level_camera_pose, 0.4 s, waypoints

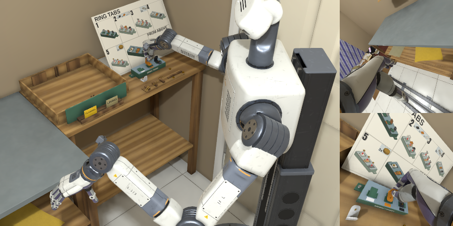R -91 1135 1852, -15 97 16, -54 -22 81, 0, tips 15 40 124, 17 51 125, 6 45 63, -10 42 56, -22 41 51. L -273 1067 904, 0 100 0, 100 0 5, 96, tips 15 12 123, 21 -106 124, 4 -106 125, -13 -107 122, -28 -104 102. Camera 1978, 1 62 78, 100 -2 0
R477784713485597516446478581000t500500500i500500500m500500500r500500500l500500500 L432767476500600500600500505096t500500500i500500500m500500500r500500500l500500500

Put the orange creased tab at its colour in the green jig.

R477786713484597520447475581000t501508497i501492497m500499501
